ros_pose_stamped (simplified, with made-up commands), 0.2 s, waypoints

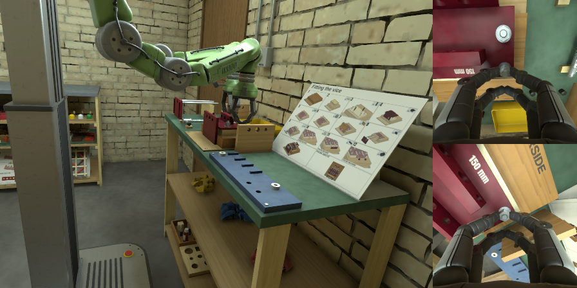R 551 -99 952, -1 0 -100, 86 -50 -1, 12, tips 19 -14 147, 18 14 146, -18 6 144, -18 -5 143. L 579 76 951, 0 0 -100, 6 100 0, 11, tips 19 13 146, 18 -14 147, -18 -5 143, -18 5 144. Base. Camera 92 -975 1153, 37 88 -29, 93 -36 8
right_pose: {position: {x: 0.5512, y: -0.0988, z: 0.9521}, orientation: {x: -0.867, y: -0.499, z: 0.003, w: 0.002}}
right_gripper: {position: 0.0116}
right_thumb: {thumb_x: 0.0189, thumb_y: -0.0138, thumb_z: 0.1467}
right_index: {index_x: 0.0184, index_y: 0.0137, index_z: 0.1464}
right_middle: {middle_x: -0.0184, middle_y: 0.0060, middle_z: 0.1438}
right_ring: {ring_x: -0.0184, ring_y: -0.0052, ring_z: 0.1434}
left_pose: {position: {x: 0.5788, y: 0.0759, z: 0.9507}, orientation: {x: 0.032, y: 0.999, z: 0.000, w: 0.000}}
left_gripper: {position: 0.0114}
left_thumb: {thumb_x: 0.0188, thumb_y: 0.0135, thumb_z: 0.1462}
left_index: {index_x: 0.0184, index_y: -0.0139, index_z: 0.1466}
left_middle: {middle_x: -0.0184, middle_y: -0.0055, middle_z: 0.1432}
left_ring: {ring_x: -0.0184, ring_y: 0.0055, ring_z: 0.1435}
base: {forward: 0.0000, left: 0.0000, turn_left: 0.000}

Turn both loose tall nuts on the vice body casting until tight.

right_pose: {position: {x: 0.5515, y: -0.0990, z: 0.9542}, orientation: {x: -0.860, y: -0.510, z: 0.003, w: 0.002}}
right_gripper: {position: 0.0000}
right_thumb: {thumb_x: 0.0179, thumb_y: -0.0138, thumb_z: 0.1467}
right_index: {index_x: 0.0184, index_y: 0.0137, index_z: 0.1474}
right_middle: {middle_x: -0.0184, middle_y: 0.0050, middle_z: 0.1438}
right_ring: {ring_x: -0.0184, ring_y: -0.0042, ring_z: 0.1434}
left_pose: {position: {x: 0.5788, y: 0.0765, z: 0.9529}, orientation: {x: 0.023, y: 1.000, z: 0.000, w: 0.000}}
left_gripper: {position: 0.0000}
left_thumb: {thumb_x: 0.0178, thumb_y: 0.0135, thumb_z: 0.1462}
left_index: {index_x: 0.0184, index_y: -0.0129, index_z: 0.1466}
left_middle: {middle_x: -0.0184, middle_y: -0.0045, middle_z: 0.1432}
left_ring: {ring_x: -0.0184, ring_y: 0.0045, ring_z: 0.1435}
base: {forward: 0.0000, left: 0.0001, turn_left: 0.000}
